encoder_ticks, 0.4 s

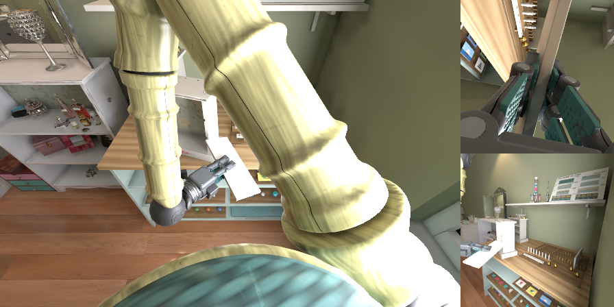R joints 135 -13 32 139 96 95 -74, 489 -188 142, 43 -89 -16, -11 -22 97, 9. Torso joints 517. Base. Camera 123 -34 615, 63 -28 -73, -42 -91 0
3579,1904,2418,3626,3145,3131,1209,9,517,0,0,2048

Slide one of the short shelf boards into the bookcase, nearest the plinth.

3534,1854,2454,3560,3029,3231,1088,0,516,0,0,2048
